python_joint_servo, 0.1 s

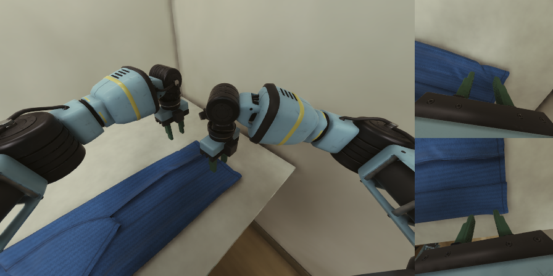R joints 110 23 -77 101 84 -101 36, 485 -73 113, -1 0 -100, 64 -76 0, 41. L joints 118 6 -84 49 -94 94 -96, 645 67 111, -1 0 -100, 65 -76 -1, 42. Torso joints 380. Base. Head -6 43. Camera 207 -9 487, 73 -7 -68, -10 -99 0
right.servo_j([1.918, 0.409, -1.340, 1.758, 1.462, -1.765, 0.622])
right.gripper.move(0.041)
left.servo_j([2.052, 0.102, -1.474, 0.857, -1.642, 1.633, -1.681])
left.gripper.move(0.042)
torso.move(0.380)
base.move(0.000, 0.000, 0.000)
head.move(-0.101, 0.752)

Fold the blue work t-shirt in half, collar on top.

right.servo_j([1.919, 0.404, -1.341, 1.754, 1.461, -1.766, 0.622])
left.servo_j([2.051, 0.106, -1.473, 0.861, -1.642, 1.630, -1.681])
base.move(0.001, -0.005, -0.050)
head.move(-0.098, 0.751)
